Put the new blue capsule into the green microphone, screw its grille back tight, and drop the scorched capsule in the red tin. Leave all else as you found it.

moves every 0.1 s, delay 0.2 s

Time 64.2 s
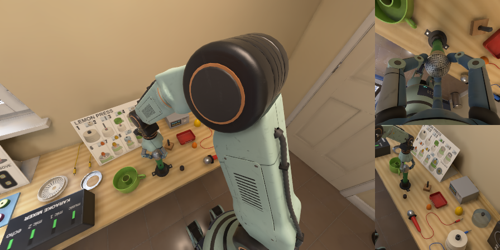C546 R463631336500600500591500542043t500471645i526515645m474515645e515515292

R500500499500555500500t500499500i501500500m500501500
R500500500500535500500t500497500i503501500m498502500
R500499500500513500500t500496500i504503500m496502500
Rt500495500i504504500m495502500
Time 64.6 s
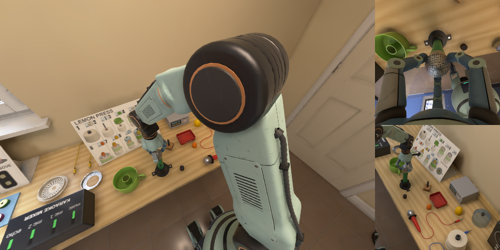C546 R463631336500600500593500462047t500469646i528515646m473516646e515515292

R500500500500500500500t500495501m495502501
R500501500500497500500i502502501
R500500500500478500500
R500500500500455500500
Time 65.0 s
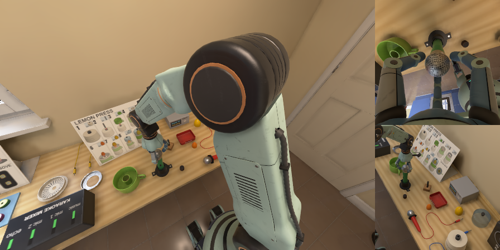C546 R463630336500600500591500458057t500463646i532519646m468519646e515515292

R500500500500444500500
R500500500500442500500
R500500500500441500500
R500500500500442500500
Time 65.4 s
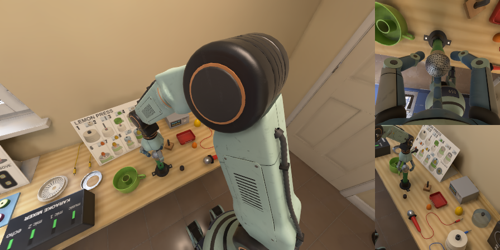C546 R463631336500600500599500512059t500462647i533519647m467519647e515515292

R500500500500442500500
R500500500500443500500
R500500500500442500500
R500500500500442500500
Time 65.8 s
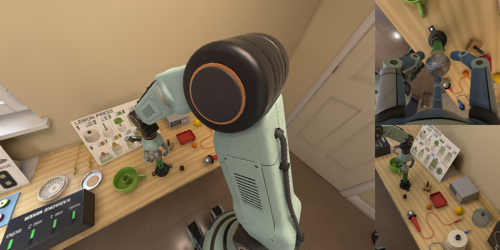C546 R463630336500600500553500585059t500462647i533519647m467519647e515515292

R500499500500442500500
R500499500500441500500
R500500500500442500500
R500500500500442500500
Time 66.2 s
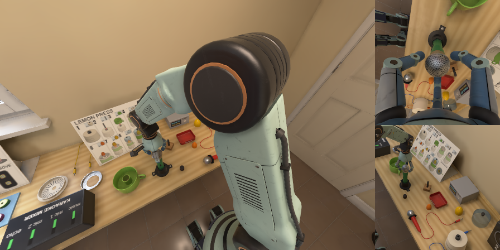C546 R463630336500600500457500590059t500462647i533519647m467519647e515515292

R500500500500441500500
R500500500500442500500
R500500500500443499500
R500500500501443499500t500501500
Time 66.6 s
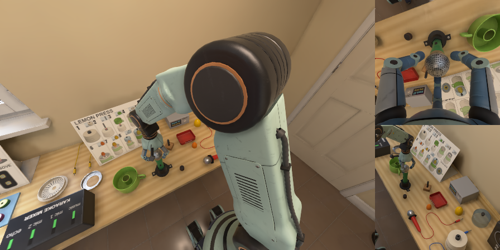C546 R463630336500600500403500524059t500462647i533519647m467519647e515515292

R500500500500443500500t500504499i495497499m505497499
R500500500500444500500t500504500i497498500m503498500
R500500501500463500500t500511500i490494500m510494500
R500500500500487500500t500508498i491494497m509494497
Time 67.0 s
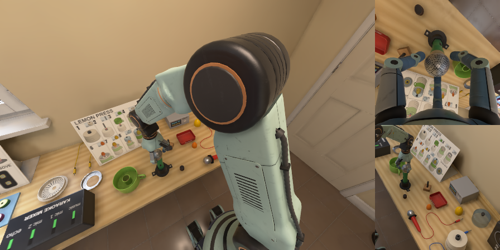C546 R463630336500600500420500440055t500465646i531518646m469518646e515515292

Rt500518493i478487490m522487490
Rt500527487i468481480m533481480
Rt500528487i467481480m533481480
R500499500500503500500
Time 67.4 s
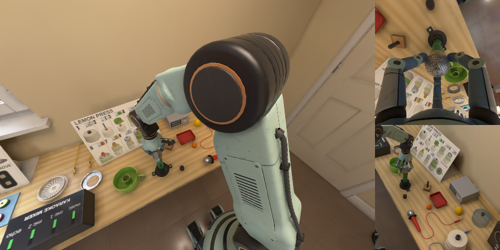C546 R463630336500600500435500424046t500469646i527515646m473515646e515515292

R500499500500522500500t500526488
R500499500500544500500
R500499500500554500500i469481481
R500499500500556500500
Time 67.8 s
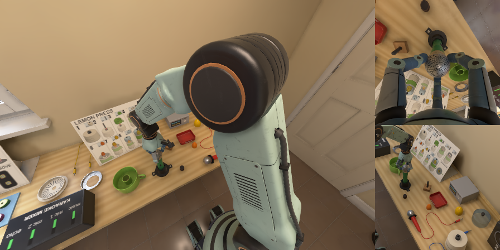C546 R463631336500600500419500442044t500470646i526515645m474515646e515515292

R500499500500557500500
R500499500500557500500
R500499500500557501500
R500499500500556501500
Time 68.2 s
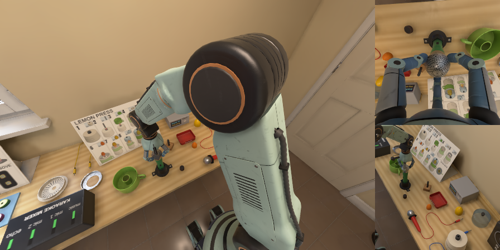C546 R463631336500600500403500524044t500470646i526515645m474515646e515515292

R500499500500557500500
R500499500500557500500
R500499500500556500500
R500499500500557500500
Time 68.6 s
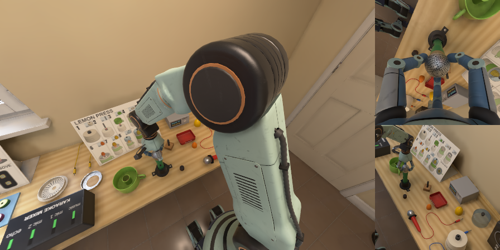C546 R463631336500600500455500589044t500470646i526515645m474515646e515515292

R500499500500556501500
R500499500500556501500
R500499500500555500500
R500499500500555500500
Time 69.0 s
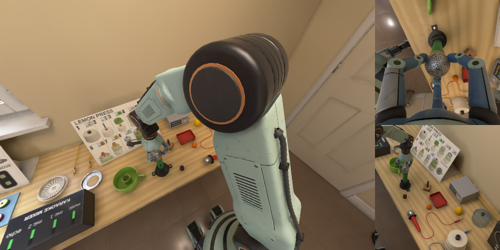C546 R463631336500600500539500592044t500470646i526515645m474515646e515515292

R500499500500551500500
R500499500500546500500
R500499500500537500500
R500499500500529500500
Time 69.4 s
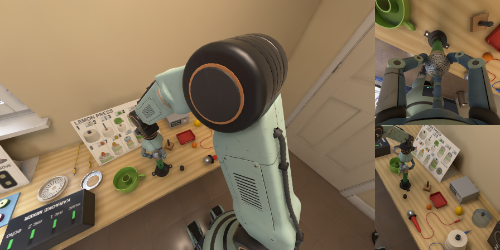C546 R463631336500600500593500537044t500470646i527514645m475516645e515515292

R500499500500522500500i464487481m528477481
R500499500501516500500i463491481m525474482
R500499501501509500500i461494481m522472482
R500499501500504500500i460496481m521469482
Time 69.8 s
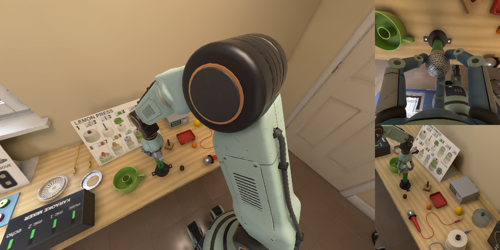C546 R463631336500600500600500498044t500471645i531507645m481521645e515515292

hold
Ri459498481m520467481
Rt500521491i466498485m518472485
Rt500508497i486499496m507489496
Rt500499500i501500500m500501500
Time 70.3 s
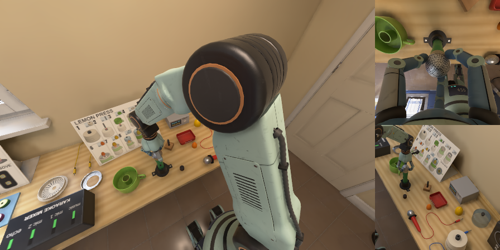C546 R463631336500600500600500494044t500471645i530507645m481522645e515515292

Rt500497500i502501500m498501500
Rt500496500i504502500m496502500
Rt500492501i506507501m490501501
Rt500492501i503510501m488501501
Rt500495501i501509501m490497501
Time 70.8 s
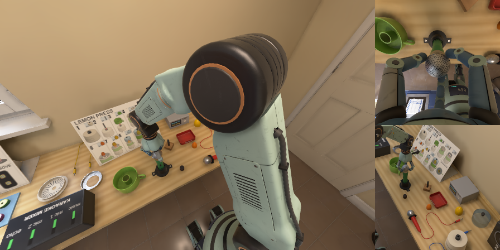C546 R463631336500600500600500493049t500468646i532508645m478524645e515515292

Ri499506501m495496501
Rm498496501
R500498500i500502500
R500488500500496500500
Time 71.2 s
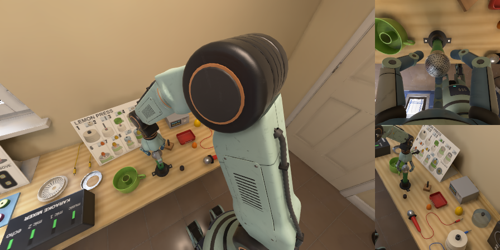C546 R463631336500600500600500492064t500460647i535518646m466522646e515515292

R501475500500490500500
R505465500500476500500
R512462501500461500500t500505500i496498500m504497500
R527475501500455500500t500511500i490495500m505497500
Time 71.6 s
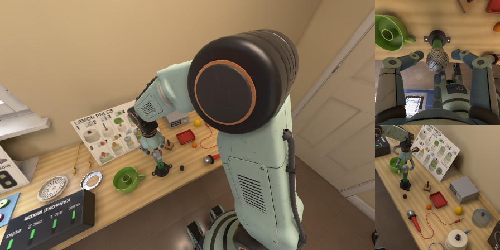C546 R463625336500600500600500499064t500460647i535520646m466520647e517513290

R540494501500457500500t500505500
R546508502500458499500t500505500i496498500m505497500
R544516502500459499500t500503500i497499500m505497500
R535526501500458499500t500507498i494497498m507496498
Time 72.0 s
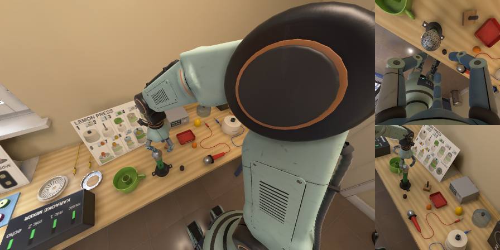C546 R474615336499600501582500558050t500468647i528516646m470517647e527508283

R528536501500455499500t500502500i499499500m502499500
R517543500500452499500
R508547500500450499500i502501501
R502547500500460500500
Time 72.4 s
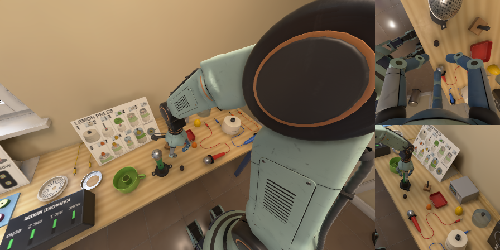C546 R490626337500600500530500595039t500473646i523514646m476514646e530508284

R500547500500472500500
R500540499501486500500
R500532499501495500500
R500519499
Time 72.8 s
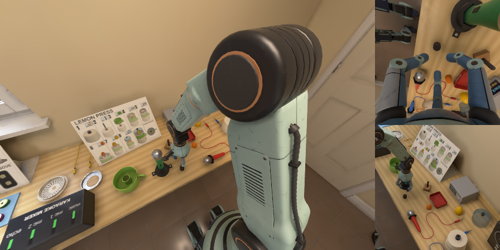C546 R492647337500600499471501596042t500471647i525514646m475515647e522514296

R500506500
hold
hold
R501510500
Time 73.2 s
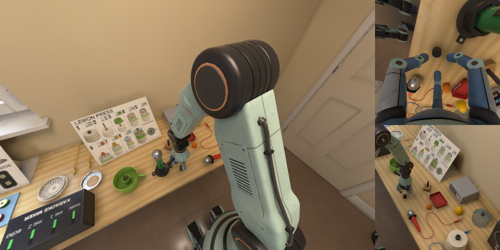C546 R492656336500600500466500594042t500471647i525514646m475515647e518519301

R502521499
R501525500
R501525500
R500520500
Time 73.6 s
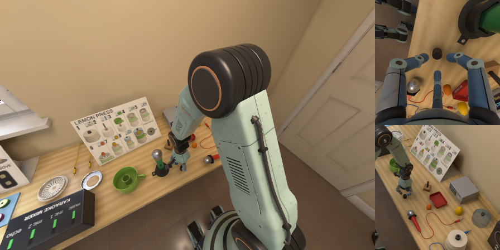C546 R493661336500600500466500594042t500471647i525515646m475515647e516521304

R500514499
R500508499
hold
hold
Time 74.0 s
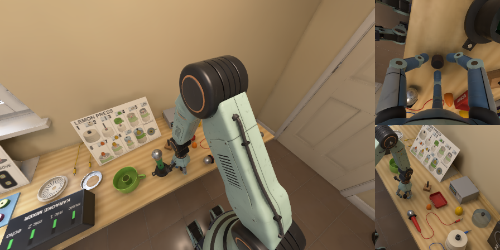C546 R493670336500600500467500594042t500471647i525515646m475515647e512527310

hold
Rt500512500i490494500m511494500
R499500500
Rt500513500i490494500m511493500
Rt500506500i495497500
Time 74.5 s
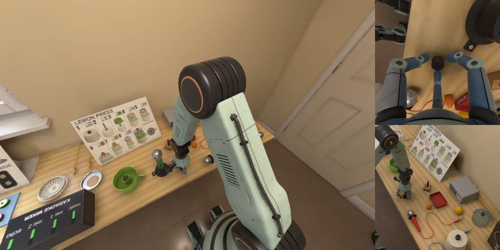C546 R493670336500600500466500594039t500473647i524514647m476514647e512527310

Rt500506497i492496496m508495495
Rt500516491i479488487m521488486
Rt500523486i471483479m529483478
R500497500t500525485i470482477m531482477
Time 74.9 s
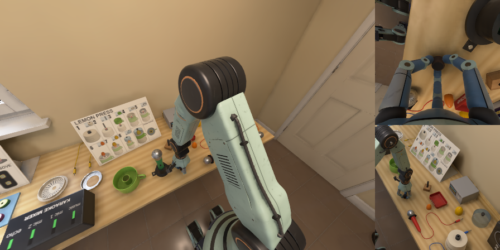C546 R493670336500600500466500594023t500482648i518510648m483510648e511527310

R500485500500501500500t500526484i468481475m532481475
R500470501t500526483i467481474m533481474
R500458502
R501452505500498500500
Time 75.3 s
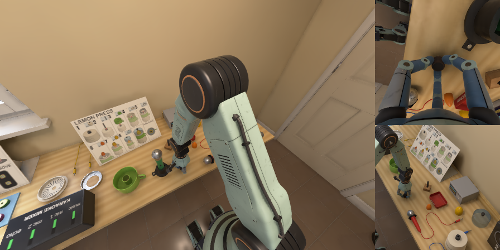C546 R493669336500600500467500594020t500483646i517510646m484509646e513525308

R502454515500496500500t500525484
R502461527499495500500
R503474540499495500500
R504486549500496499500
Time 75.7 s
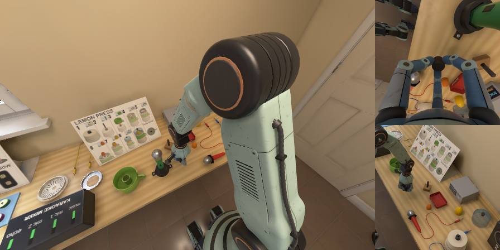C546 R493648340500600501464499593020t500484646i516510646m484509646e521515297

R504495552500496499500
R504499551500495500500
R505503550501495500500
R505506550501494500500
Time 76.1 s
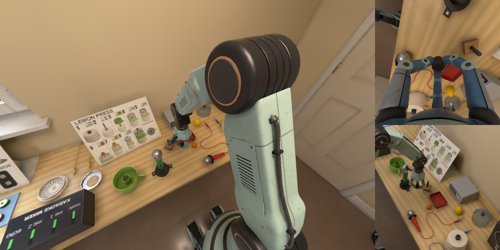C546 R495640356500600500459500591020t500484646i516510646m484509646e523518303

R504510550501493500500
R504515549501492500500
R504518541501493500500
R503518531501495500500
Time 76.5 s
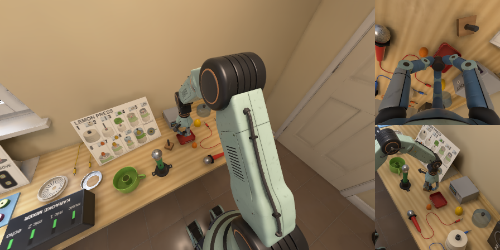C546 R497642379500600499451501587020t500484646i516510646m484509646e522528317

R501511516501497500500
R500503505
hold
hold
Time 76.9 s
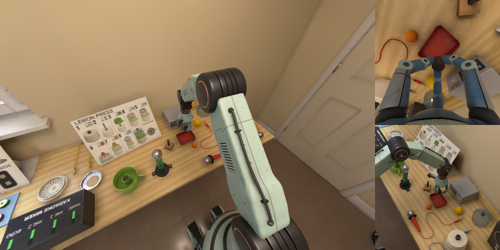C546 R499649395500600499443501582020t500484645i516510646m484509646e521539326

R500513501
R500527502
R500535502
R500537500
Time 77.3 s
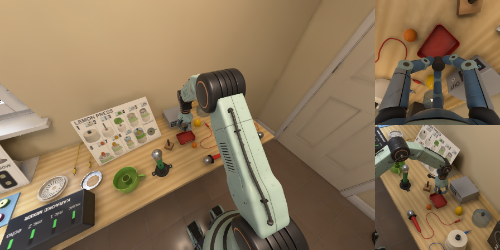C546 R499651395500600500443500582020t500484645i516510646m484509646e520540328

R500530499t500525485i467480473m533482474
R500521499
R500510500
hold
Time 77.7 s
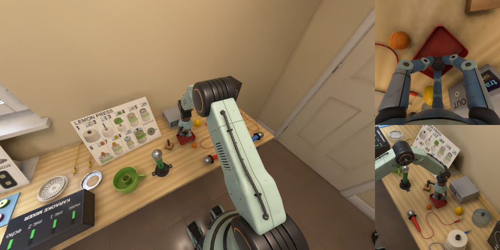C546 R499666396500600500443500582020t500484646i516510646m484510646e519548332

hold
Rt500519490i474484482m526486483
R500500500t500507497i490494495m510495495
Rt500499500i501500500m499500500
Rt500497500i502502500m497501500
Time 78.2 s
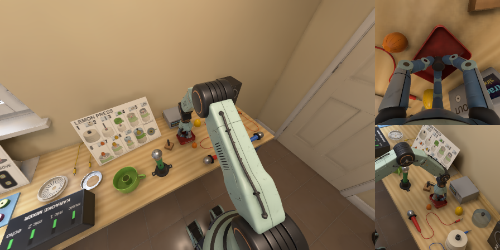C546 R499669396500600500443500582020t500484646i517510646m484510646e519549333

Rt500495500i504502500m496502500
Rt500491500i507504500m493504500
Rt500492500i506503500
Ri503502500m496502500
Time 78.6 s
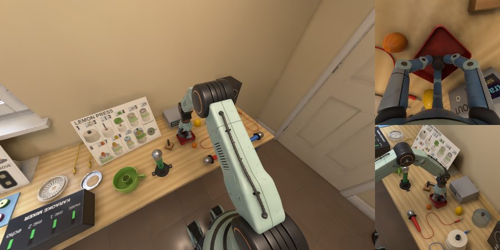C546 R499669396500600500443500582027t500480646i519511647m482511647e519549333

hold
hold
R500498500
R500487500
R500474500t500494501i505503500m494503500
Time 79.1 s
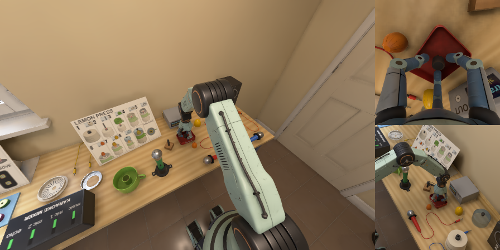C546 R499669396500600500443500582040t500472646i524514647m476514647e519549333

R501463499t500482501i516509500m484509500
R501457497t500481500i517509500m483510500
R503457490
R506459483
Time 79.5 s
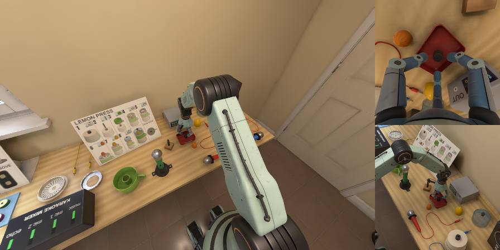C546 R499658396500600500443500582052t500466647i529517647m471517647e520543330

R509463477
R510467473
R509473474
R508479478
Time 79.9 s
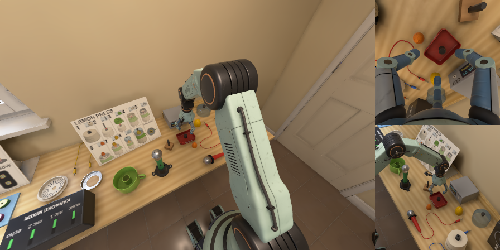C546 R501642390500600501443499582079t500452646i541523647m459524647e523530319

R505489488
hold
hold
hold
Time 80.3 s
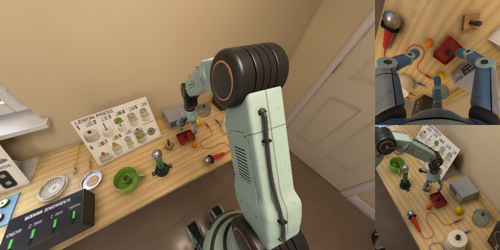C546 R505631380500600501443499582080t500452646i542523647m458524647e526521310

R500500499
hold
hold
hold
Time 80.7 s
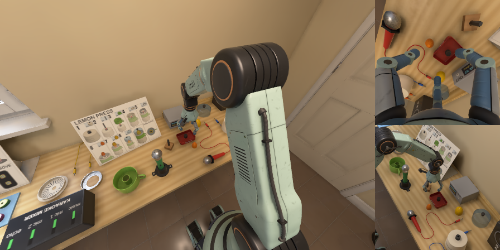C546 R505631379500600500443500582080t500452646i542523647m458524647e526521310

hold
hold
hold
hold
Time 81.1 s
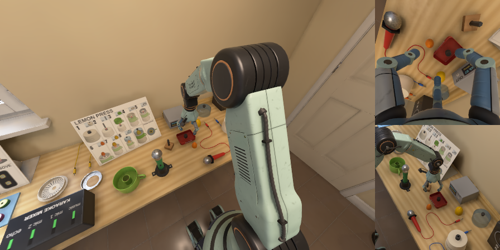C546 R505631379500600500443500582080t500452646i542523647m458524647e526521310

hold
hold
hold
hold
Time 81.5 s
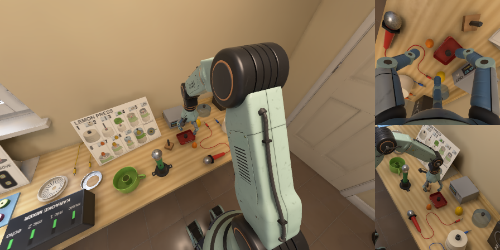C546 R505631379500600500443500582080t500452646i542523647m458524647e526521310

done
